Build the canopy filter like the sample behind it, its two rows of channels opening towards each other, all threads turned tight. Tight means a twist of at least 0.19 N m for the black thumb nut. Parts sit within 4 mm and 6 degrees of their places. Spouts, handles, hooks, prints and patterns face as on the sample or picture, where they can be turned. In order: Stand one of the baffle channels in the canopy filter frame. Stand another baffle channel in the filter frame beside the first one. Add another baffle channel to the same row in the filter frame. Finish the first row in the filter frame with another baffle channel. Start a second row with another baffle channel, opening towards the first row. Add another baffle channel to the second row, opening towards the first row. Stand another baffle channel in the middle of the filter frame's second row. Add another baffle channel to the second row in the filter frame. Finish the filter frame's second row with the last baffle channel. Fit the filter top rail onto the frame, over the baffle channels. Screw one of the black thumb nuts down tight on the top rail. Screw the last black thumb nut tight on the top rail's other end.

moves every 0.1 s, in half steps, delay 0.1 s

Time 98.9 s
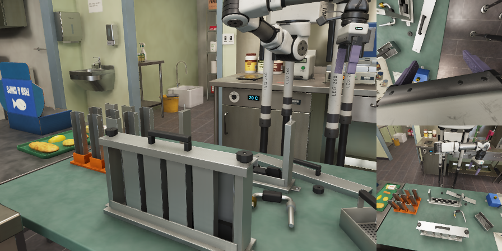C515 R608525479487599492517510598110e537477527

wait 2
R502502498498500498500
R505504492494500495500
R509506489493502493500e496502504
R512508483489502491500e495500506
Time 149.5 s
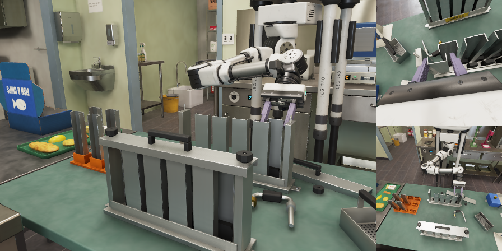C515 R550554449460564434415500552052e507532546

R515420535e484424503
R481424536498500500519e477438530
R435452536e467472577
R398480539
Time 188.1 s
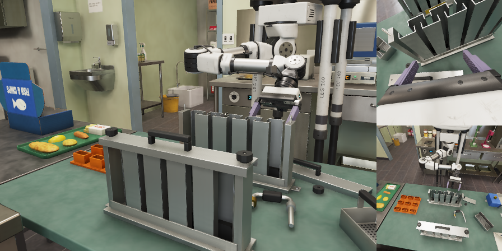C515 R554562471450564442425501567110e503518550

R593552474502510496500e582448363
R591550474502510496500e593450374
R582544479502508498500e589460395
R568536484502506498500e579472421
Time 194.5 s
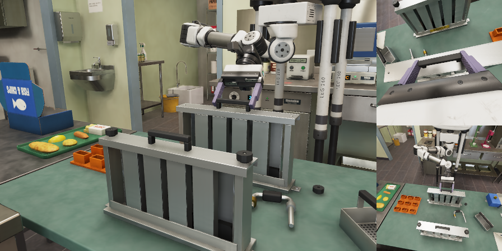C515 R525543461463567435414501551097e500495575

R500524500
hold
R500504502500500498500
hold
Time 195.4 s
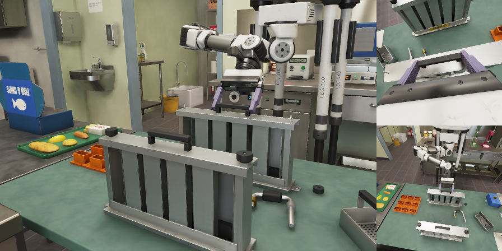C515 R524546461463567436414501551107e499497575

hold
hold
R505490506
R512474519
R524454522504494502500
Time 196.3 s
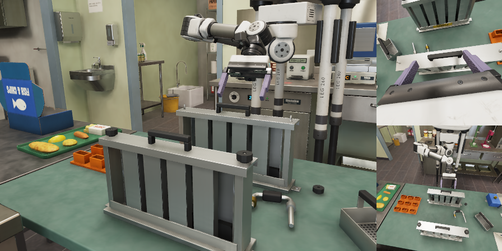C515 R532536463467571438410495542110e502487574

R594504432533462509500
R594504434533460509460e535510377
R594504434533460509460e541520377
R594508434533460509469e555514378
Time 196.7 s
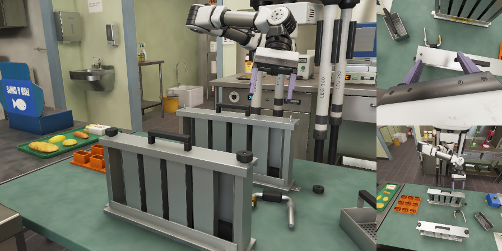C515 R550536450477583449403482515077e508482550

R592508434533462511500
R588518439533458509500
R577544448536452507500
R557576465534448503500
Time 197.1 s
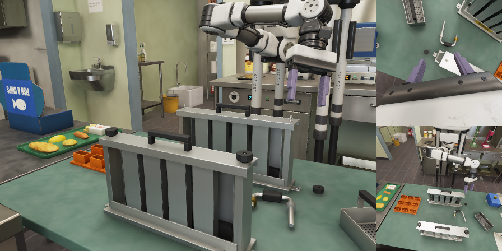C515 R569538436484592464404476483070e521484526

R534600483530448499500
R514612497526452496500
R504616504525454494500
R503616506525454494500
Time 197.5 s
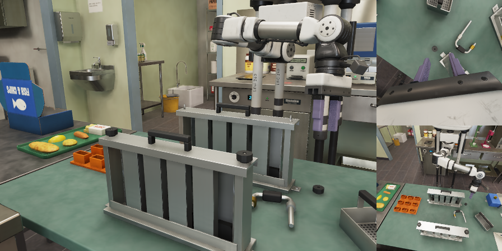C515 R576556432493598482417484446046e528495515

R501614508525456494500
R503602508520460496500
R501582506516468495500
R500554504510478497500
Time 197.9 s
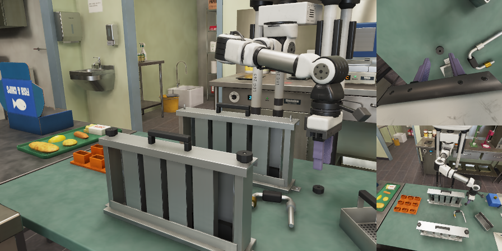C515 R577578433501600498437498423046e530508510

R500524502
hold
R500498500500500500500
hold
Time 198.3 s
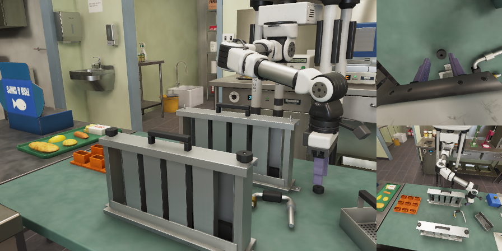C515 R577585433502600502445503417046e532513509

hold
R498516496
R495532494
R494542495
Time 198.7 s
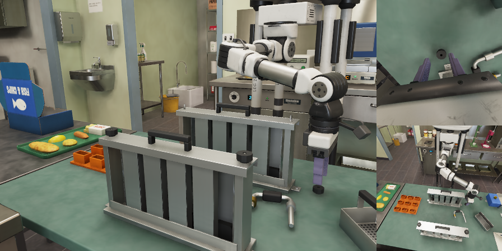C515 R577586433502600502445503417046e532513509

R496538498500500500460
R500526500500500500460
R500512500500500500460
R500500500500500500460
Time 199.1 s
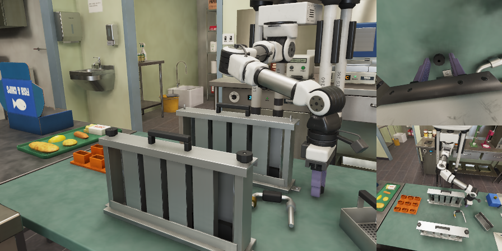C515 R576593432502600503445504417043e533517508

R500498500500500500471
hold
R500496500
R500474500
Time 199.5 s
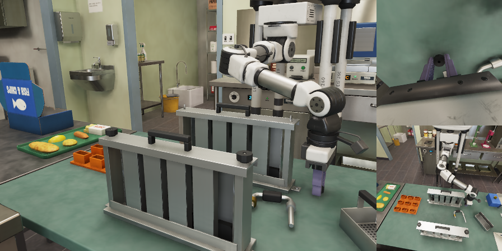C515 R576593432502600503445504417026e533517508

R498448500
R498416500
R496396502
R494382501
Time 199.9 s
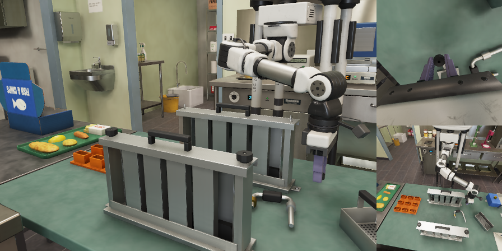C515 R576581432502600503445503417026e532512509

R490382503
R488382503500498500500
R488384505500490500500
R485390507500468500500
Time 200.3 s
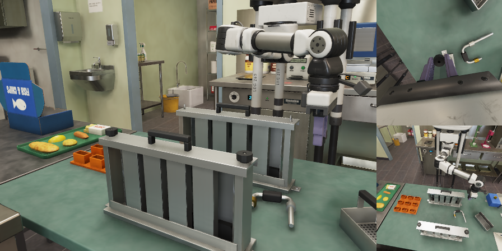C515 R574558433502600502446503416026e531500511

R481404508502446500500
R479430508502428500500
R479458508500420500500
R479480506500416500500
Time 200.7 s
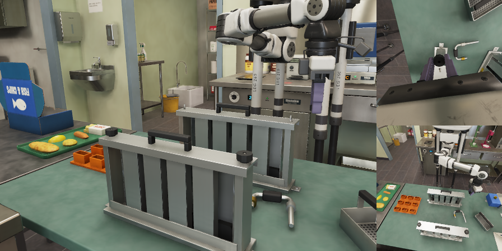C515 R571540435501600503482504402026e531491513

R481490506500416500500
R483496507500416500500
R483500507500416500500
R483502507500416500500
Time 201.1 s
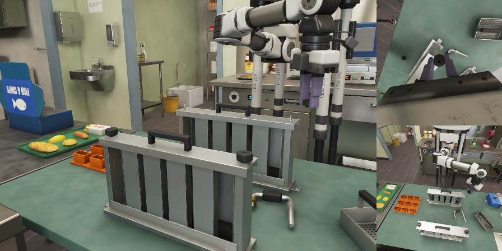C515 R567538437499600503539503408026e529491515

R483500507500416500500
R483500507500416500500
R483500507500416500500
R483500507500418500500
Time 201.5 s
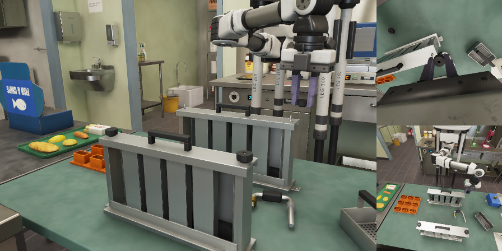C515 R564538438497600502583503445026e527493516

R486500505500422500500
R488500505500436500500
R490500503500452500500
R492500503500466500500
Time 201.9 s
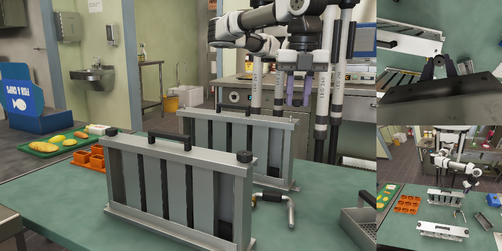C515 R561538439497600500600503491026e524494518

R496500502500474500500
R498500502500480500500
R498500500500482500500
R496500502500482500500
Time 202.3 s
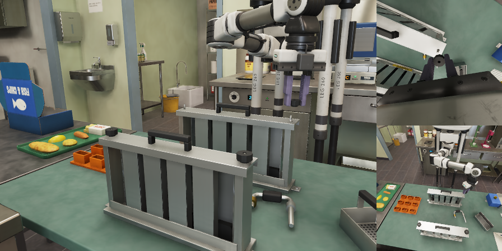C515 R560538439497600500600503509026e523495519

R496500502500482500500
R498500502500488500500
hold
hold
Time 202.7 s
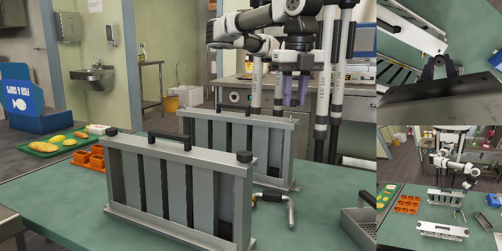C515 R559538440497600499598503519026e523495520

R498512504e496514500
R495524508
R497530506
R498526504
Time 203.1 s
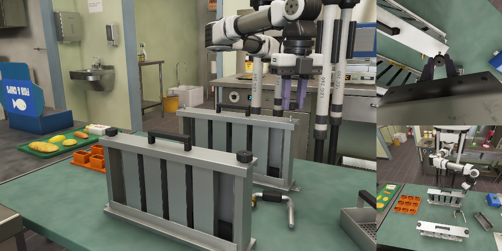C515 R559541441497600499598503519026e522497520

R500522502
R500520500
R502520500
R502518500
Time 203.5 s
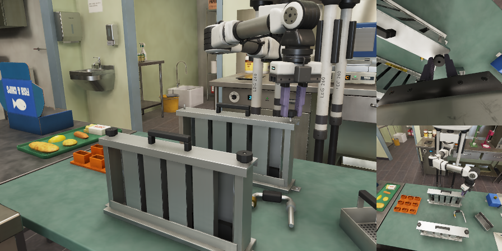C515 R559546441497600499598503519026e521500521

R500512500
hold
hold
R500504500500544500500
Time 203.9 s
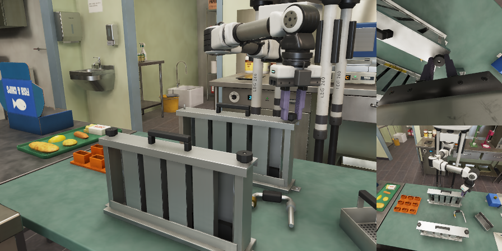C515 R559547441497600499598503519026e521501521

R500504500500590500500
R500504500500616500500
R500504502500618500500
R500504502500618500500
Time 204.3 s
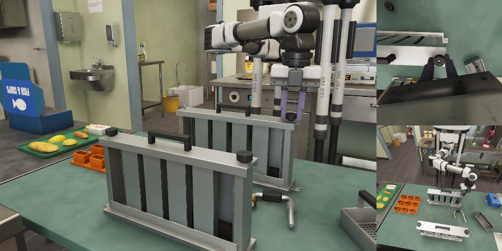C515 R559547441497600501592503462026e521500520

R502504502502620500500
R502504502502620500500
R502504502500618500500
R502504502500618500500
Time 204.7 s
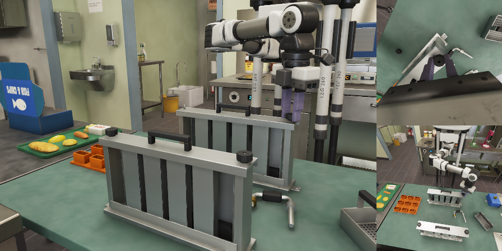C515 R559547441499600503535503407026e522498520

R502504500502620500500
R502504500502620500500
R502502500500618500500
R502502500500618500500
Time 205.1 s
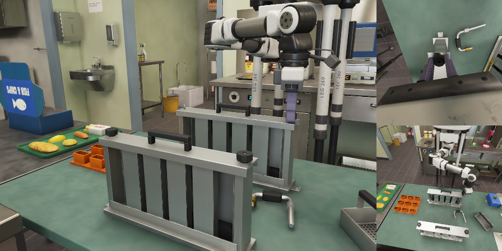C515 R559547441502600502456503410026e521496521

R504502500502620500500
R504502500500620500500
R502502498500618500500
R502502498502616500500
